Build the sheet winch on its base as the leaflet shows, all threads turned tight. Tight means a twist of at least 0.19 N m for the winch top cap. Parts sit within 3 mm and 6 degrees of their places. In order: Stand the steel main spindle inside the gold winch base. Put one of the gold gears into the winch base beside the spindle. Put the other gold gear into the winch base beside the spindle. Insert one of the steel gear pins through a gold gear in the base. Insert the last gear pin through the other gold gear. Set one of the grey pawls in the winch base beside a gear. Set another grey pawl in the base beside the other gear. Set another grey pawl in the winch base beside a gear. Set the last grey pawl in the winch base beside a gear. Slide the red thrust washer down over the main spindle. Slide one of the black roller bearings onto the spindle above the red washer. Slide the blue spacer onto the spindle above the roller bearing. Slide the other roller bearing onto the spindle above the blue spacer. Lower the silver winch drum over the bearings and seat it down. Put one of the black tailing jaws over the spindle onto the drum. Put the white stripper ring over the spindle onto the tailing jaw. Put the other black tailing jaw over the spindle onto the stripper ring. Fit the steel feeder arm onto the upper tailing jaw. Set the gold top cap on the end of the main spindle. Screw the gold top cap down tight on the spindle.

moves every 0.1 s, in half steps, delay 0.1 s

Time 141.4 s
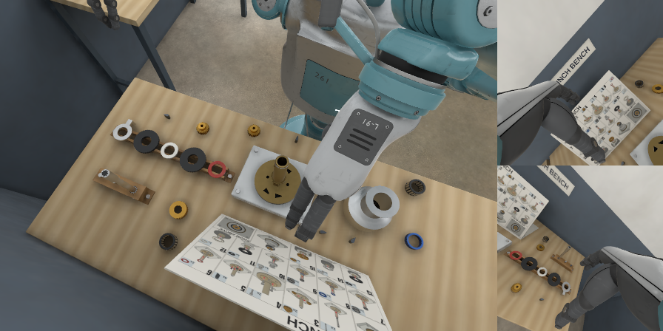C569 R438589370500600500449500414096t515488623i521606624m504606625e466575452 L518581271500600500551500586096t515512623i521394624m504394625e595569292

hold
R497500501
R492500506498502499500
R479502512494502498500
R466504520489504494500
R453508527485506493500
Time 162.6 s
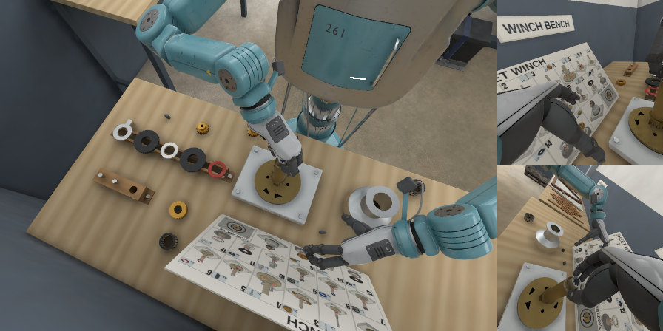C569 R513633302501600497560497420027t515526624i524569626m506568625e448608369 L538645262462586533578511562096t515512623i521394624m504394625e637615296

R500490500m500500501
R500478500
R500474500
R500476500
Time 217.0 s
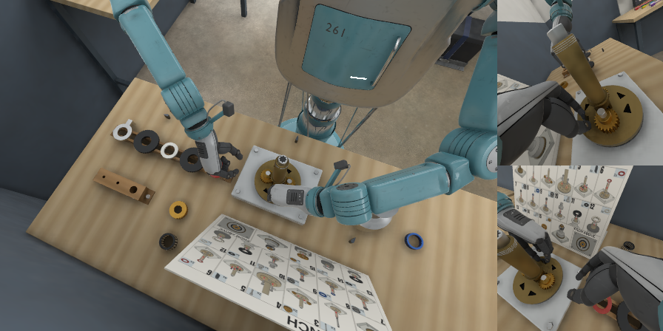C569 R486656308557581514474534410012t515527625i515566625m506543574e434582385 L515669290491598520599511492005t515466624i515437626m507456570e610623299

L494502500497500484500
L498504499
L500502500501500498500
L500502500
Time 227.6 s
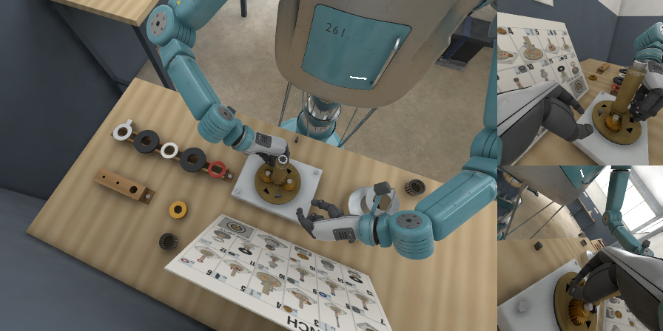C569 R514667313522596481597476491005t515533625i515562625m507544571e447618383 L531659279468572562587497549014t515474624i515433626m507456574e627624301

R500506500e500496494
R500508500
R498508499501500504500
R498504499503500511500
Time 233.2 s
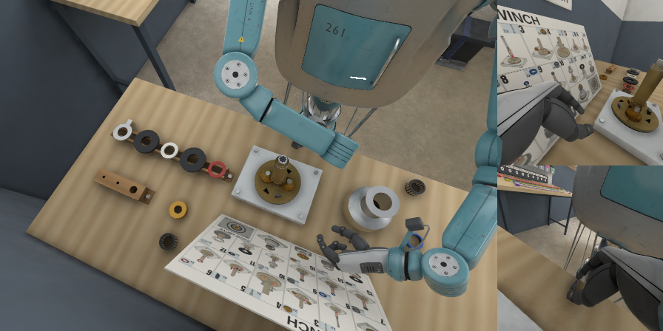C569 R532679338464593510527500596015t515526625i515568626m507544574e489614342 L542660263466570563587498550014t515474624i515433626m507456574e626621298

Ri500495500
Rt500506500i500494500
Rt500505500i500494500
Rt500502499i500498499
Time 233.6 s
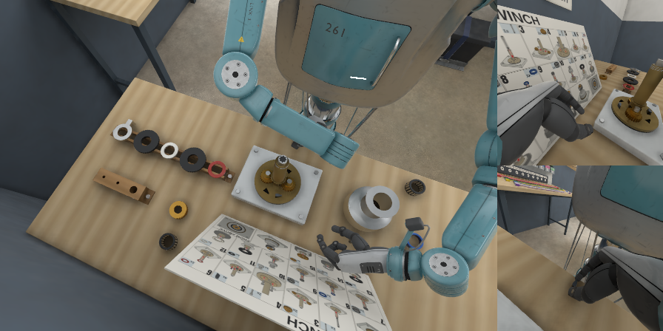C569 R532679338464593510527500596006t515532625i516563626m507544574e489614342 L542660263466570563587498550014t515474624i515433626m507456574e626621298

Rt500503498i501497498m500500499
Rm500500498
Ri500497499m500500497
hold
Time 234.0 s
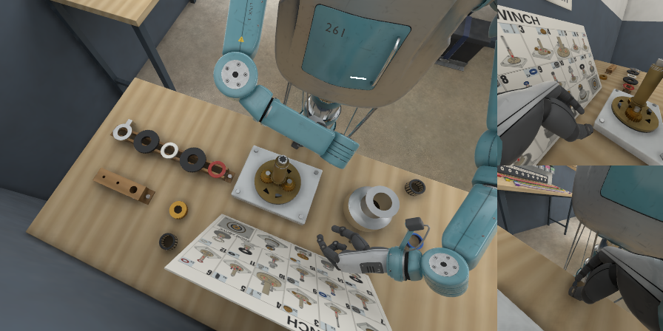C569 R532679338464593510527500596005t515533624i516562625m507544573e489614342 L542660263466570563587498550014t515474624i515433626m507456574e626621298

hold
R499484496500502500500
R499466489500508500500
R500454475497524501500
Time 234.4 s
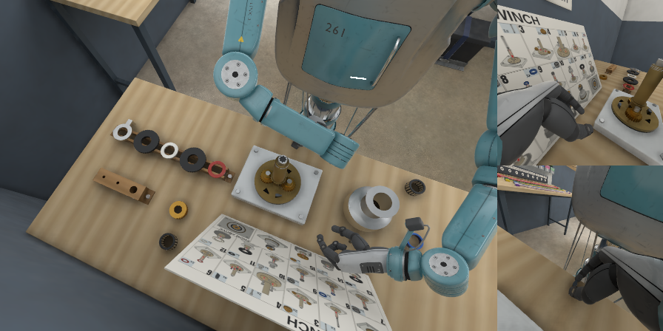C569 R532678338464593510528500596005t515533624i515562625m507544571e489614342 L542660263466570563587498550014t515474624i515433626m507456574e626621298

R500452460495540503500
R501450446495554503500
R500450435495562503500e477470493
R499450430494566504500e477468493
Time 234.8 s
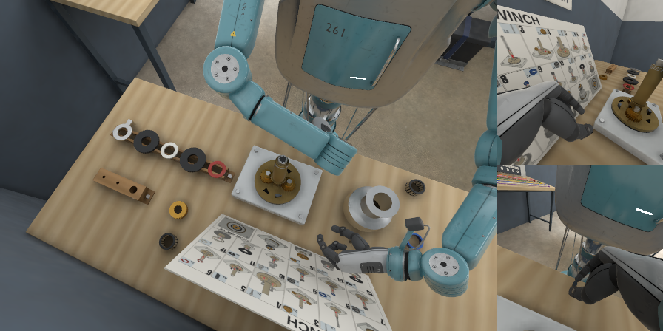C569 R533669332466593515547503588005t515533624i515562625m507544571e485609341 L542660263465570563587498550014t515474624i515433626m507456574e626621298

R501450431496566507500e480470496
R501450433496566507500e480472498
R498450434496566507500e480472498
R494454433496566507500e479474500
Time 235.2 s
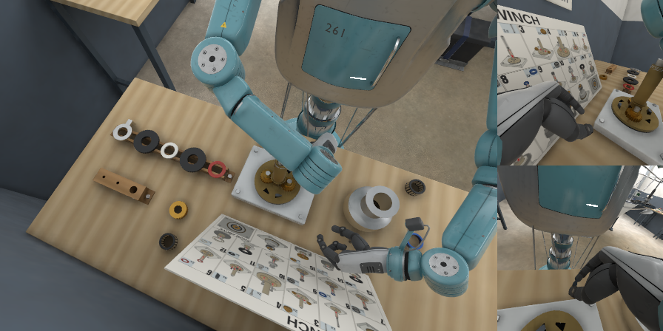C569 R533657317474592529585509551005t515533624i515562625m507544571e481603339 L542660263465570563587498550014t515474624i515433626m507456574e626622298

R490460434498566506500e479476501
R488466435498566506500e480478502
R483472436499566508500e480480504
R476480438499566508500e480484504
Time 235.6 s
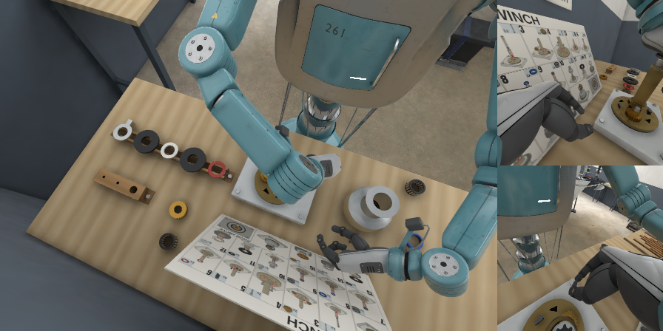C569 R532649305484592537598513511005t515533624i515562625m507544571e477598339 L542660263466570563587498550014t515474624i515433626m507456574e626622298

R474486439502566507500e479486508
R467494441502566507500e479488508
R459504447502564507500e473492512
R449518462503560505500
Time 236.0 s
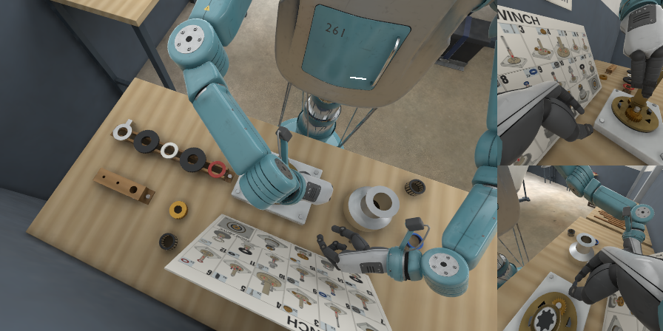C569 R528645292498591542592519464005t515533624i515562625m507544571e473594340 L542660263466570563587498550014t515474624i515433626m507456574e626622298

R443532481503552505500
R436550509503540503500
R434562529501528503500 L500500500
R441562538
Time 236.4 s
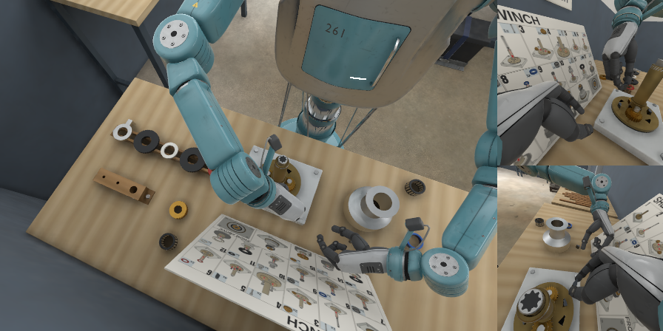C569 R516651286513590542567524429005t515533624i515562625m507544571e464596346 L542660263465570563587498550014t515474624i515433626m507456574e626622298

R457552536500504500500
R475542525
R487534513
R496526505
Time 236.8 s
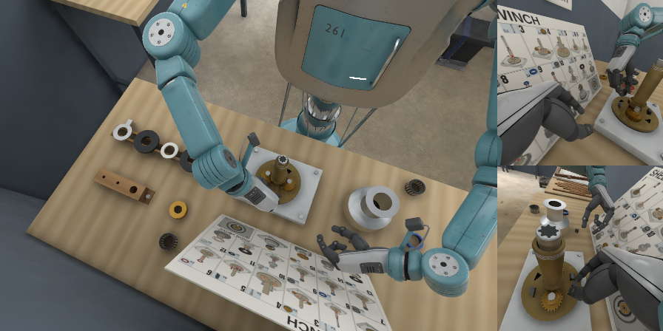C569 R506663293515590541562524425005t515533624i515562625m507544571e456602355 L542660263465570563587498550014t515474624i515433626m507456574e626622298

R499518502
R500510500
hold
hold
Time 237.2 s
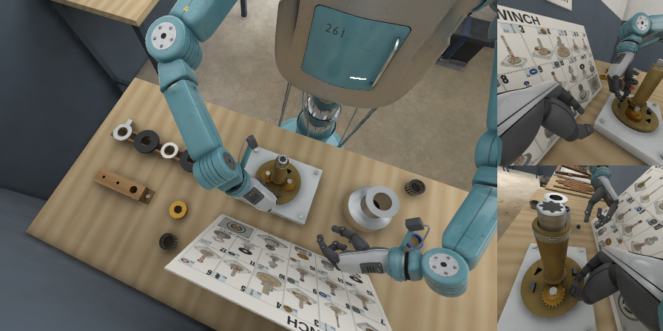C569 R506667293515590541562524425005t515533624i515562625m507544571e457604356 L542660263466570563587498550014t515474624i515433626m507456574e626622298

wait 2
R500502500
R501504498500502500500
R499508497
R498508499e501496498
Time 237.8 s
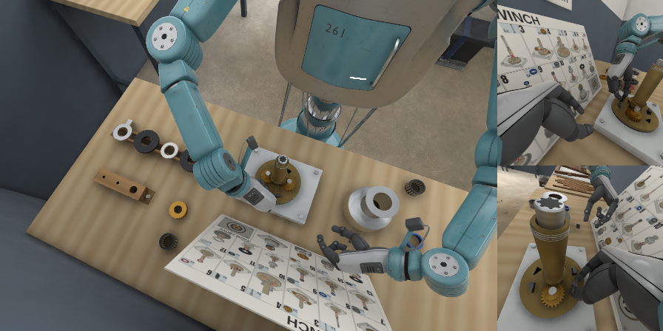C569 R506667293515590541561524425005t515533624i515562625m507544571e457605355 L542660263466570563587498550014t515474624i515433626m507456574e626622298

R500506500497500497500
R503504499492500493500
R503502499485500489500
R497500501480500485500
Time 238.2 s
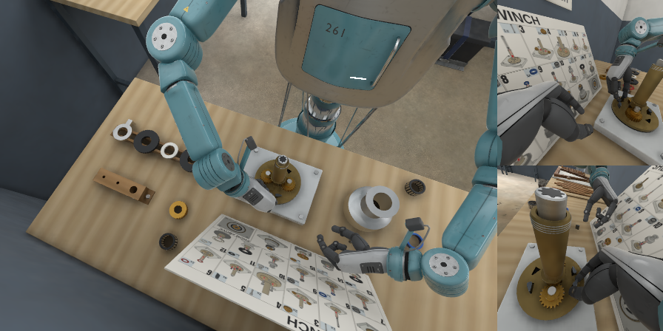C569 R506669293518591538562519424005t515533624i515562625m507544571e457605356 L542660263466570563587498550014t515474624i515433626m507456574e626622298

R494502504480500483500
R496504507482500484500
R496504505487500489500
hold
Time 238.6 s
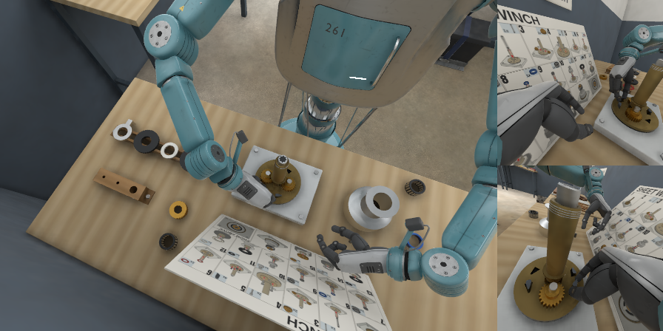C569 R506669293528592526563503423005t515533624i515562625m507544571e453609363 L542660263466570563587498550014t515474624i515433626m507456574e626622298

R499502502
R502502501
hold
hold
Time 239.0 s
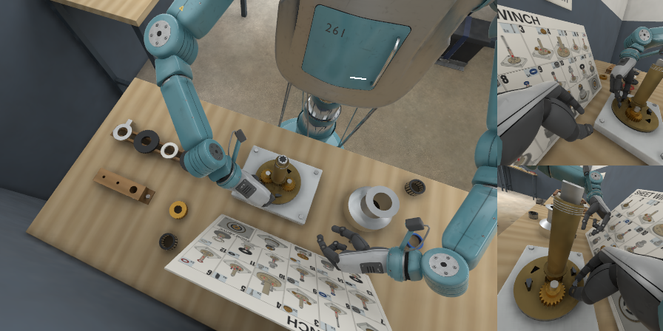C569 R505670293529593524563500423005t515533624i515562625m507544571e452610365 L542660263466570563587498550014t515474624i515433626m507456574e626622298

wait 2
Rt500501500i500499500
Rt500499500i500499500
Ri500501500
Rt500498500i500502500
Rt500498500i500503500
